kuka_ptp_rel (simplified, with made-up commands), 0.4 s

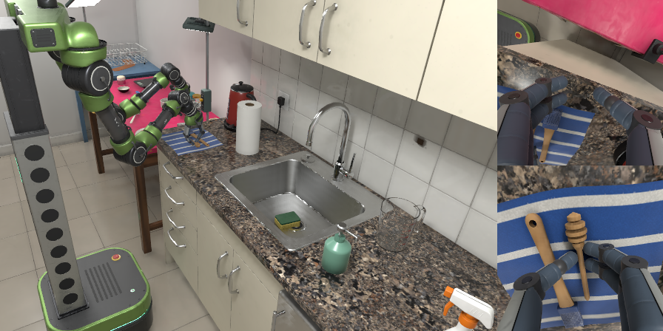R joints -28 17 101 -19 -83 -154, 564 -5 929, 0 -1 -100, -100 4 0, 7, tips 0 -12 146, 12 13 147, -12 12 147. L joints -1 21 106 -11 -88 -167, 617 235 983, -1 0 -100, 96 28 -1, 32, tips 0 25 145, 12 -24 147, -12 -24 146. Torso joints 628. Base. Camera -178 -1549 1774, 49 71 -50, 84 -54 5

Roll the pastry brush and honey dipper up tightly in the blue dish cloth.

R: GRIP(16.9)
R: SET_thumb({thumb_x 0.0, thumb_y -4.5, thumb_z -1.0})
R: SET_index({index_x 0.0, index_y 1.8, index_z 0.0})
R: SET_middle({middle_x 0.0, middle_y 2.0, middle_z 0.1})
